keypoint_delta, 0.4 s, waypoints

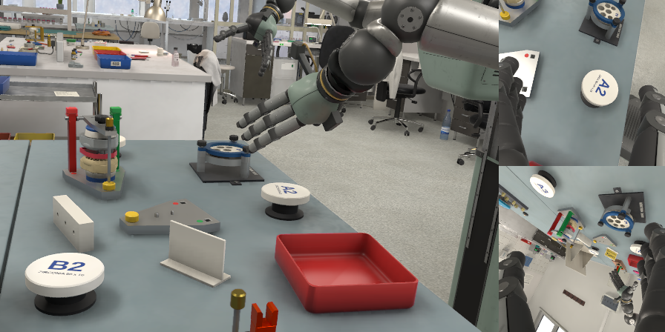R -11 115 1529, -45 64 -63, 87 46 -15, 126, tips 0 -75 145, 23 74 147, 0 74 147, -23 74 147. L 76 190 934, -38 60 70, 82 -12 55, 126, tips 0 76 145, 23 -74 147, 0 -74 147, -23 -74 147. Base. Camera 1241, 2 27 96, 100 -8 0

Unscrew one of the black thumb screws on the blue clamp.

R476539416536571509554432450 L500500499499500500499500500 B500500500
